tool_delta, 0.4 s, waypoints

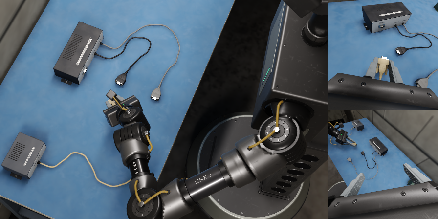R 99 1372 1059, -69 68 -24, -57 -31 76, 110. L -104 1660 689, -35 71 61, 87 0 50, 30. Base. Camera 1714, 3 93 37, 100 -4 0

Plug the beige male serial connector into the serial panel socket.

R500500500 L554508562541500460470 B500500500
